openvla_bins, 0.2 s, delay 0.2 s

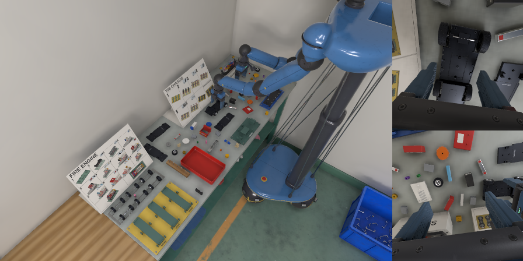R 304 -359 1864, 0 62 78, -60 63 -50, 94. L 150 -191 1935, 0 63 78, 74 53 -42, 73. Base. Camera 1444, 0 -62 -78

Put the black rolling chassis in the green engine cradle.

128 128 128 128 128 128 255 128 134 135 128 129 129 90 128 128 128
